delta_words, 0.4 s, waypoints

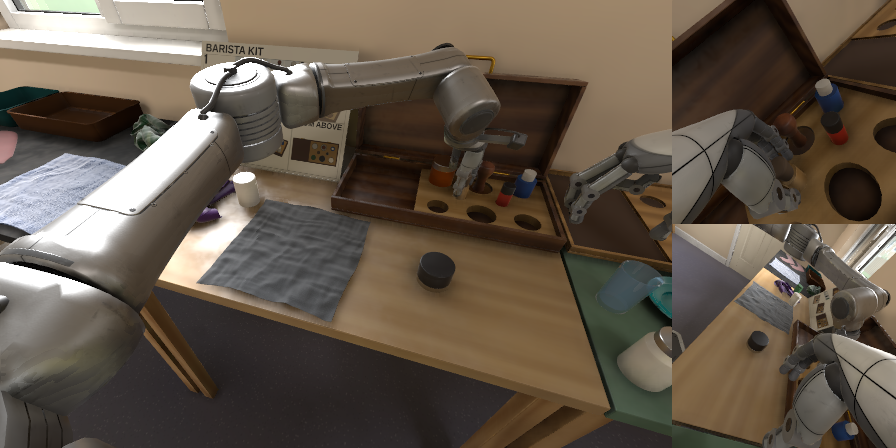R 377 267 305, 0 100 0, -87 0 49, 75, tips 11 5 134, 26 97 135, 7 97 135, -11 43 71. L 274 373 551, 3 100 0, -52 1 -85, 37, tips 14 -24 134, 26 -77 136, 7 -77 136, -11 -43 71. Base. Head 17 41. Camera 431, 0 66 75, 100 0 0

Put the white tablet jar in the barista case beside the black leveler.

R open 1t500500500i500500500m500500500r500500500 L left 5 up 74t500500500i500499500m500499500r500500500 B500500500
